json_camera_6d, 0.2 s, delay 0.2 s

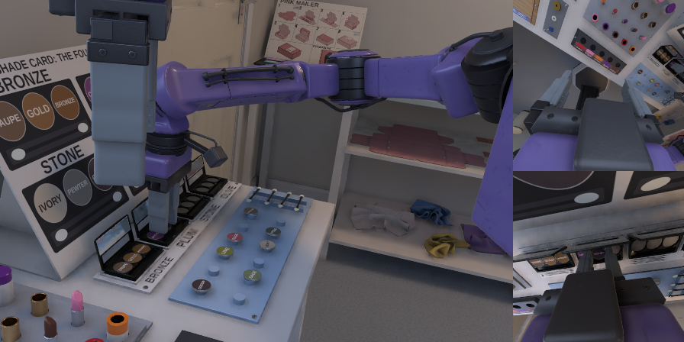R -150 79 807, -10 92 37, 27 -33 90, 25. L -88 -24 345, -10 92 37, -13 -38 92, 94. Base. Camera 409, 10 -92 -37
{"right": {"position": [-0.150, 0.079, 0.807], "rotation": [-0.957, -0.194, 0.215, 0.270, -0.331, 0.904], "gripper": 0.025}, "left": {"position": [-0.088, -0.024, 0.345], "rotation": [-0.986, -0.047, -0.157, -0.128, -0.380, 0.916], "gripper": 0.094}, "base": [0.000, 0.000, 0.000]}

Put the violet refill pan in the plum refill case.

{"right": {"position": [-0.150, 0.080, 0.808], "rotation": [-0.957, -0.194, 0.216, 0.271, -0.332, 0.903], "gripper": 0.040}, "left": {"position": [-0.087, -0.024, 0.345], "rotation": [-0.986, -0.047, -0.157, -0.128, -0.380, 0.916], "gripper": 0.094}, "base": [0.000, 0.000, 0.000]}
